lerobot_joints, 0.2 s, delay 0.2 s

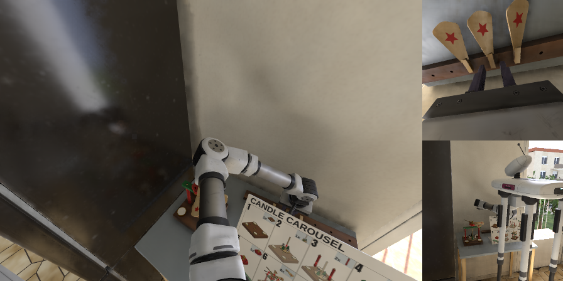R joints -29 96 112 110 105 63 -75, 715 -187 826, 23 -4 -97, 19 98 0, 32. Torso joints 677. Base. Camera 253 29 1485, 77 27 -58, 33 -94 0
{"j1.pos": -28.6, "j2.pos": 96.3, "j3.pos": 111.9, "j4.pos": 109.5, "j5.pos": 105.4, "j6.pos": 63.0, "j7.pos": -75.2, "grip.pos": 29, "t1.pos": 676.8, "forward.pos": 0.0, "left.pos": 0.0, "turn_left.pos": 0.0}

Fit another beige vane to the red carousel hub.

{"j1.pos": -27.8, "j2.pos": 94.4, "j3.pos": 113.8, "j4.pos": 108.3, "j5.pos": 107.7, "j6.pos": 62.0, "j7.pos": -75.8, "grip.pos": 29, "t1.pos": 676.8, "forward.pos": -0.2, "left.pos": 0.0, "turn_left.pos": 0.0}
